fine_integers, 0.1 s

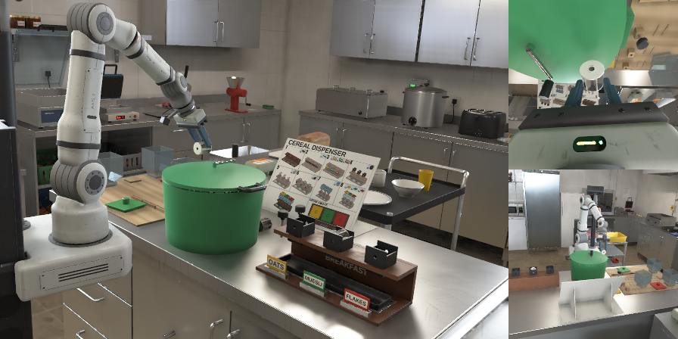R 528 141 293, 51 -2 -86, -15 98 -11, 38. Base. Camera -387 -1312 641, 60 76 -25, 79 -61 5
52849,14093,29297,-2330,26039,-881,3814,0,0,0

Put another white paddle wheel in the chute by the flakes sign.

52966,6745,30679,-2217,26059,-927,2850,11,0,2
